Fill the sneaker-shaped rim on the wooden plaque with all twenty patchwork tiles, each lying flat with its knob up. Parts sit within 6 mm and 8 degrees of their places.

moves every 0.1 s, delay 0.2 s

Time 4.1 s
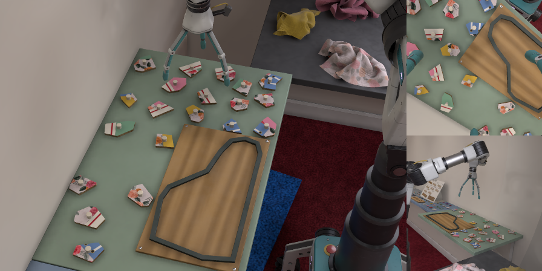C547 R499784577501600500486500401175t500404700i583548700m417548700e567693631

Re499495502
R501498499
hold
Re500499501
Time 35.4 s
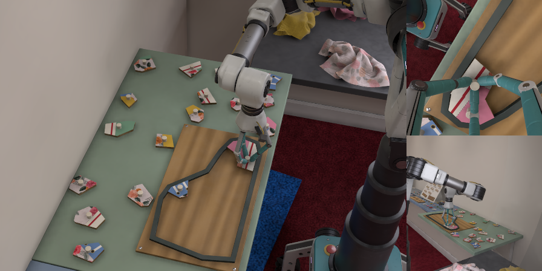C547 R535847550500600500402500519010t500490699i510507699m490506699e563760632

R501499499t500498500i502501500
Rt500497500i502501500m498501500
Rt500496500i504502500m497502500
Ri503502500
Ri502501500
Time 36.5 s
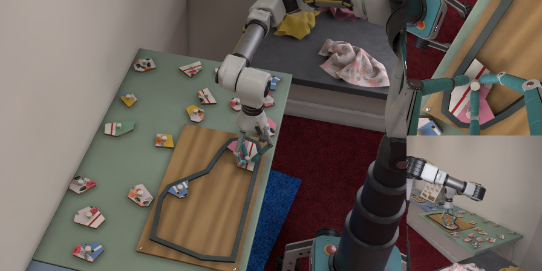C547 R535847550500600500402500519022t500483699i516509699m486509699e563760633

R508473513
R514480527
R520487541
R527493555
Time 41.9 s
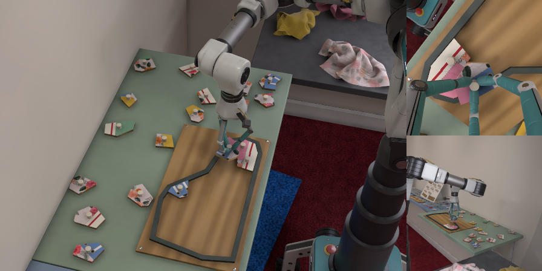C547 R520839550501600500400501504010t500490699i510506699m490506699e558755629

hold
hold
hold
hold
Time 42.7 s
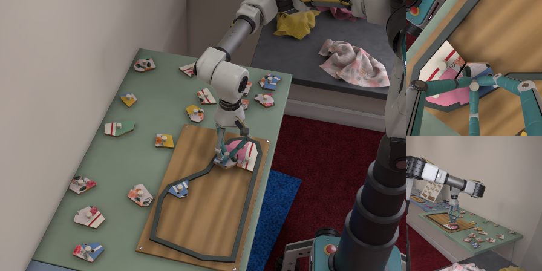C547 R520844550500600500400500502010t500490699i510506699m490506699e559757629

R501508501
R501506502
R501503503
Rt500503499i495497498m505497498
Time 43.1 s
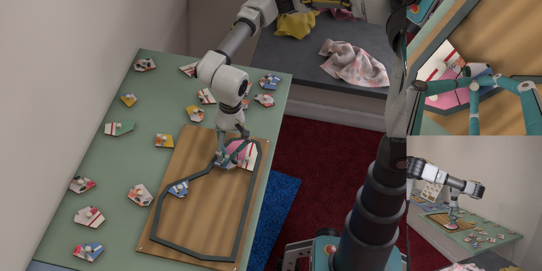C547 R520847551500600500400500501010t500490699i510506699m490506699e559758629

Rt500501499i498499499m502499499
Rt500499500i501500500m499500500
Rt500499500i501501500m499501500
Rt500498500i502501500m498501500
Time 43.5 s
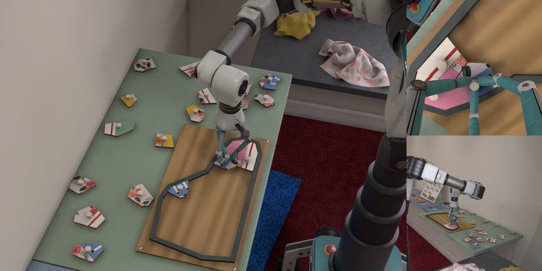C547 R520847551500600500400500501011t500488699i510506699m489506699e560758629

Rt500498500i502501500m498502500
Rt500495500i504502500m496502500
R501499499
Rm498501500
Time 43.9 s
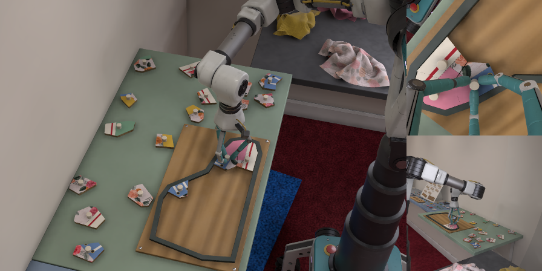C547 R520847551500600500400500501017t500485699i513507699m487508699e560758629

hold
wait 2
R501490499t500497500i503502500m497502500
R501480500
R501473506500502500500
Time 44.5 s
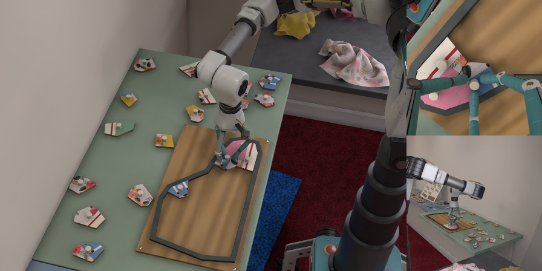C547 R520847551500600500400500501024t500482699i516509700m484509700e560758629

R501472515500504500500t500499500
R501479532500508500500
R502486547500511500500
R502492564501515500500
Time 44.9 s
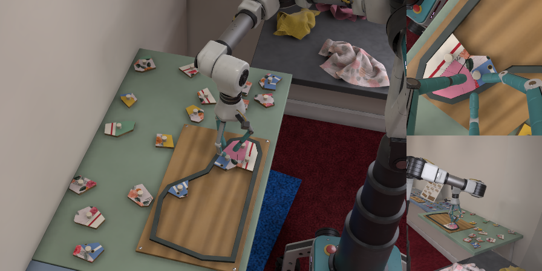C547 R520838556500600499400500505029t500479699i518511700m482511700e562754634

R502494574501517500500
R502495580500519500500
R502496582500520500500
R502497583500520500500
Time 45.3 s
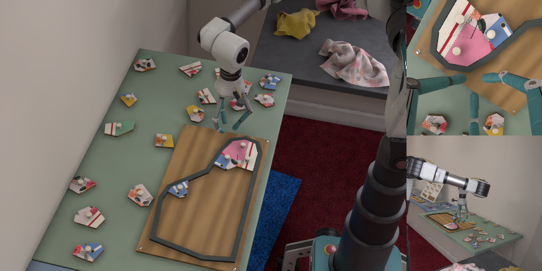C547 R520836579500600500403500524029t500479699i518511700m482511700e575750648

R502498583501520500500
R503498582501519500500
R503499582501520499500
R502500582501520500500
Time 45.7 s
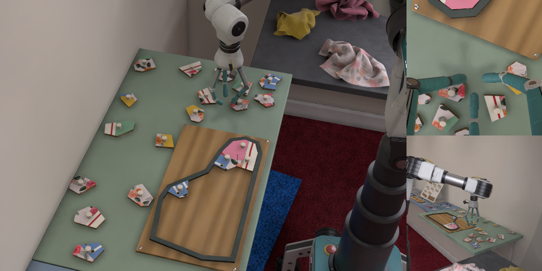C547 R521836608500600500411500546029t500479699i518511700m482511700e592746659

R502501581500519500500
R502502574501517500500e527490511
R503503564500515500500
R501509546501511500500
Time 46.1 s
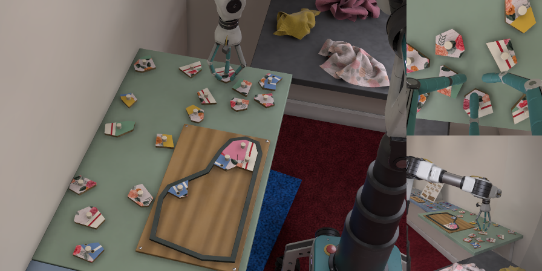C547 R522837635500600499423501564029t500479699i518511700m482511700e603744664

R501515530501508500500
R501518515
R501516506
hold
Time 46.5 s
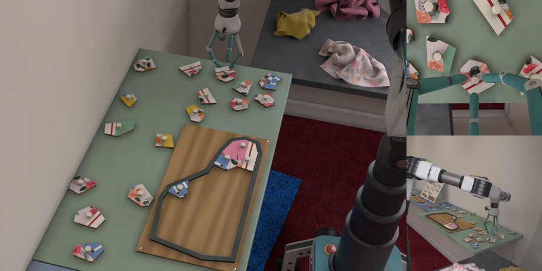C547 R522841649501600500431501572029t500479699i518511700m482511700e606743665

R501504499
R501500498500500501500
hold
hold
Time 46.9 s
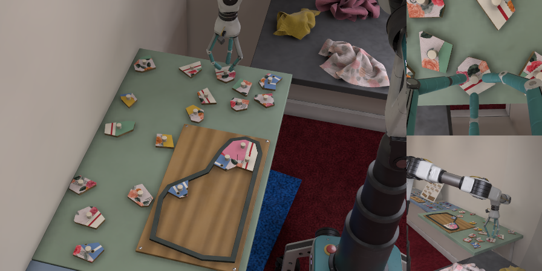C547 R522844649500600500431500573029t500479699i518511700m482511700e606744665

hold
R500505499
R500511499t500502500i498499500m502499500
R500514499t500504499i494497498m505497498
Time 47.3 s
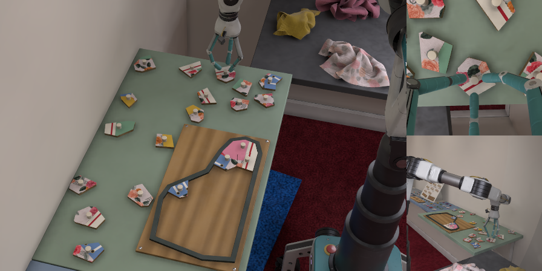C547 R522844649500600500431500573029t500479699i518511700m482511700e606744665

R500512499t500502500i498499500m502499500
R500507499t500503499i496498499m504498499
R501503499t500499501i502501501m499501501
hold
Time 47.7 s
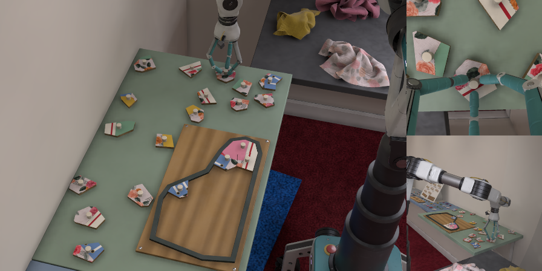C547 R522849649500600500431500573022t500482699i515509699m485509699e605746664

Rm498501501
Rt500503500i498499500m502499500
Rt500506500i496498500m504497500
hold
Rt500505500i496498500m504498500
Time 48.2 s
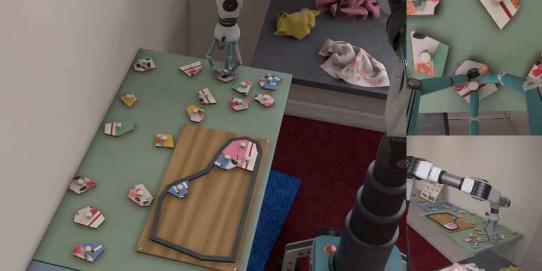C547 R522849649500600500431500573021t500483700i515509699m485509699e605746664

Rt500505500i496497500m504498500
Rt500506500m504498500
Rt500502499i498499499m502498499
Rt500505498i493496497m507495497
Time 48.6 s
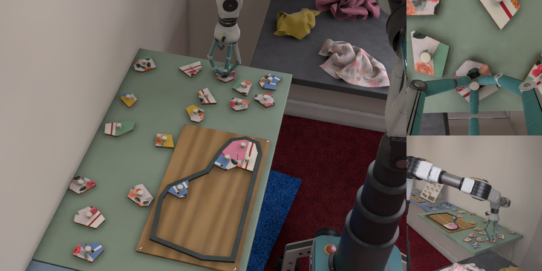C547 R522849649500600500431500573012t500489700i511507700m489507700e605746664

Ri492496496m508495496
Rt500505498i493496497m507496497
hold
Rm507497498
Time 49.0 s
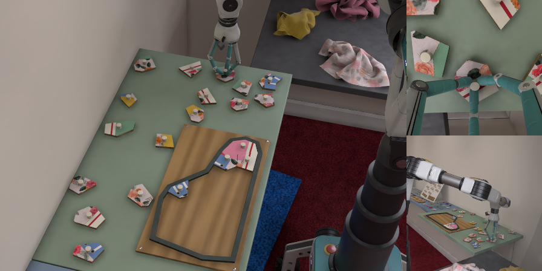C547 R522849649500600500431500573010t500490700i510506699m490505699e605746664

hold
hold
R501488498
R501477497
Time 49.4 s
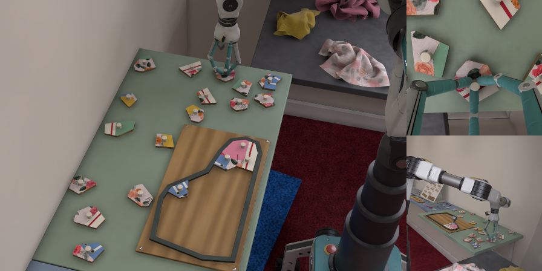C547 R522849649500600500431500573010t500490699i510506699m490506699e605746664

R501468491500504500500
R502467482500509500500
R503472466500518500500
R503478450500526500500
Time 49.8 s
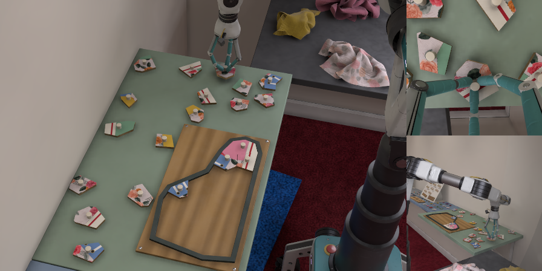C547 R522842648500600500433500574010t500490699i510506699m490506699e606744665

R504485433500534499500
R505490421500540499500
R505494415500544499500e471509488
R506495413500546500500e467510485
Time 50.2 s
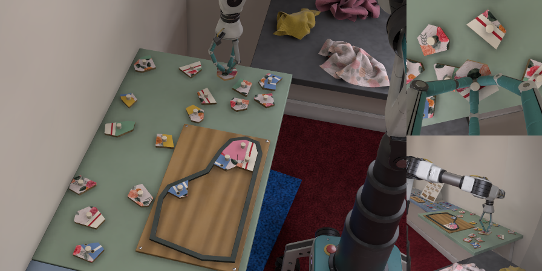C547 R523835627500600500464500593010t500490699i510506699m490506699e602744664

R506496414500546500500t500504499i493497498m508497497e463512481
R506497414499546500500e460513477
R506498414499546500500
R506498413499546500500
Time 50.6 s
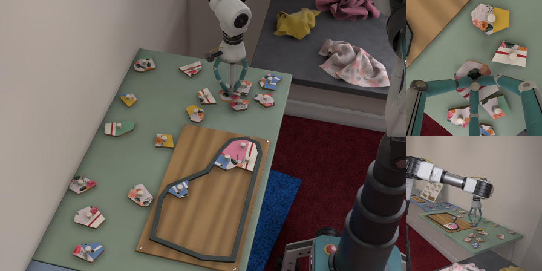C547 R524835602500600500510500600010t500490699i510506699m490506699e589748657

R506499413500546500500
R507499413500546499500
R506501414500546500500
R506501415500545500500
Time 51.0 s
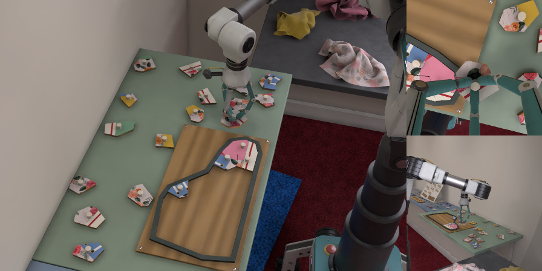C547 R525834573500600500559500581010t500490699i511506699m490506699e572755644

R505502422500541500500
R506503433500536500500
R504507450500527501500
R503512467500518501500
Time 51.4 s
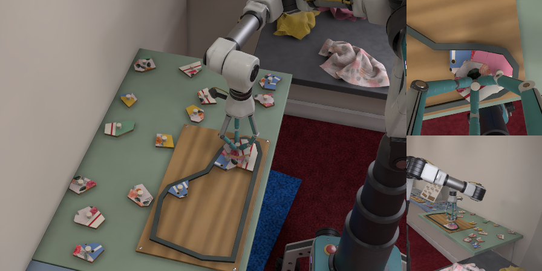C547 R527835546501600500591499542010t500490699i511506699m490506699e558762625

R502517483
R502520493499504500500
R501514498
Ri492498497
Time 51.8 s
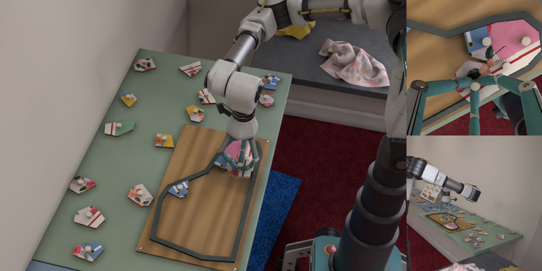C547 R527840535500600500597500523010t500490699i511506699m490506699e556767619

hold
hold
hold
R500502499500502500500
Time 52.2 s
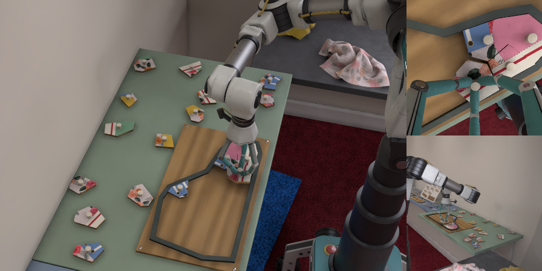C547 R528843535500600499598500522010t500490699i510507699m490506699e557768619

R499505499500503500500
R499509499501503500500
R500510499
R502509499
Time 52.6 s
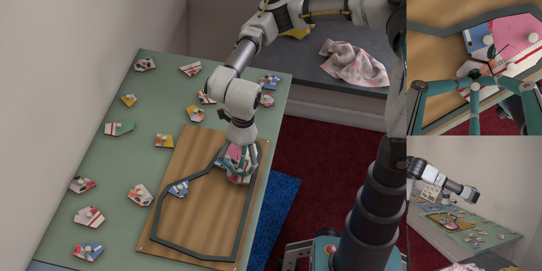C547 R527844535500600499598500520010t500490699i510507699m490506699e557769618

R503506500
hold
R503501500t500502499i495498498m506498498
R502500500t500501500i498499500m502499500
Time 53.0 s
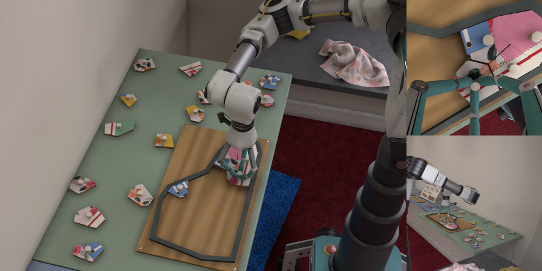C547 R528847535500600500598500519010t500490699i510507699m490506699e557770618

Rt500499500i501500500m499500500
Rt500499500i501501500m499501500
Rt500498500i501501500m498501500
Rt500498500i502502500m498502500
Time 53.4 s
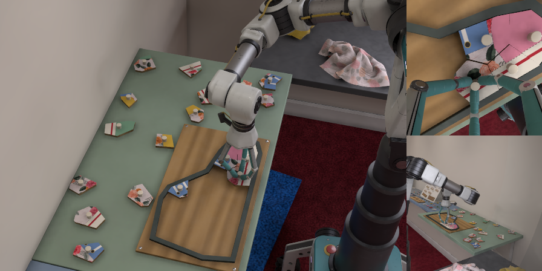C547 R528847535500600500598500519014t500488699i512508699m488507699e558770618

Rt500494500i504502500m496503500
Ri503501500m496502500
hold
hold
hold
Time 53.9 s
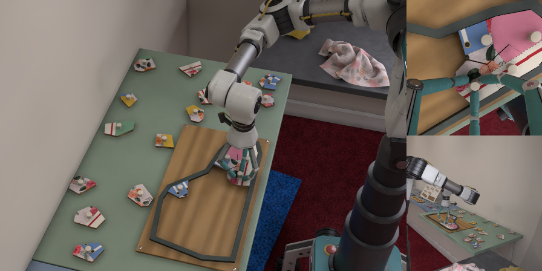C547 R528847535500600500598500519023t500483699i515509699m485509699e558770618

hold
R501489499t500497500i503501500m497502500
R501480500
R503472505t500497500m498501500
R505473514
R510479529
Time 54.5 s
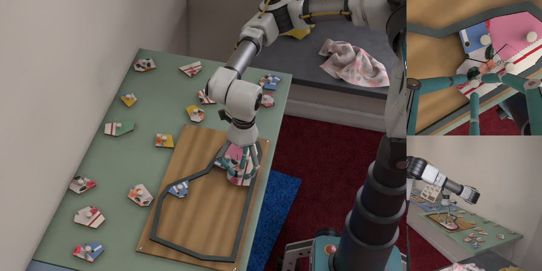C547 R528842536500600500598500519029t500480699i518510699m482511699e557768619

R514487545
R518492560
R521494569
R523496575
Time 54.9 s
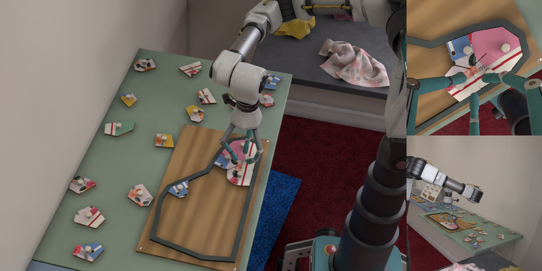C547 R532837549500600500598500519029t500479699i518510699m482511699e564764632

R524496576500500500500e561477559
R523497576e565474555
R523497576
R524498576
